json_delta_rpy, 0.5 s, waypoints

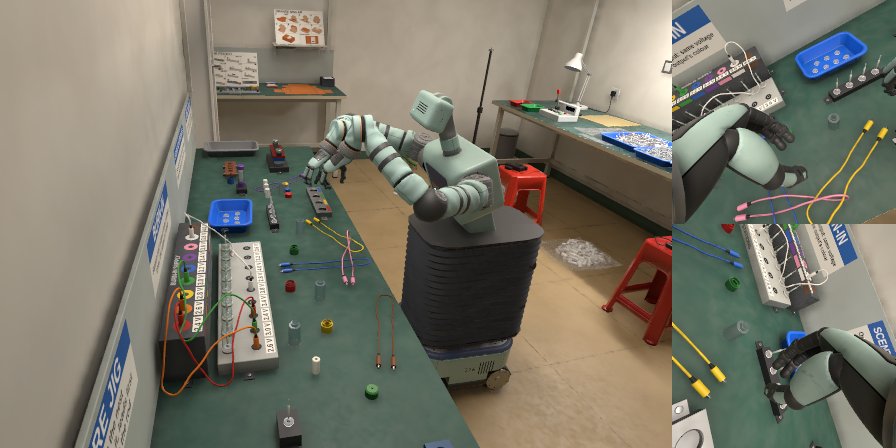R 636 -36 154, 12 -16 -98, 86 51 2, 17, tips 13 26 104, 20 56 105, 6 55 105. L 604 168 231, -22 -34 -92, -96 -11 27, 30, tips 12 -18 105, 20 -60 106, 6 -61 105. Base. Camera 906 1446 747, -21 -87 -45, -98 21 5

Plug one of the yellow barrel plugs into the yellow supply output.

{"right": {"position": {"x": 20.2, "y": 10.6, "z": -66.0}, "rotation": {"roll": 8.8, "pitch": 6.2, "yaw": -4.1}, "grip": 0.26, "thumb": {"thumb_x": 0.1, "thumb_y": -3.5, "thumb_z": 0.5}, "index": {"index_x": 0.4, "index_y": 0.8, "index_z": -0.1}, "middle": {"middle_x": 0.0, "middle_y": 1.0, "middle_z": 0.6}}, "left": {"position": {"x": 34.0, "y": -52.3, "z": 3.1}, "rotation": {"roll": -10.7, "pitch": 18.6, "yaw": 25.8}, "thumb": {"thumb_x": 0.1, "thumb_y": 0.2, "thumb_z": 0.0}, "index": {"index_x": 0.0, "index_y": -0.1, "index_z": 0.0}, "middle": {"middle_x": 0.0, "middle_y": -0.1, "middle_z": 0.0}}, "base": {"forward": -0.1, "left": -0.2, "turn_left": 0.0}}
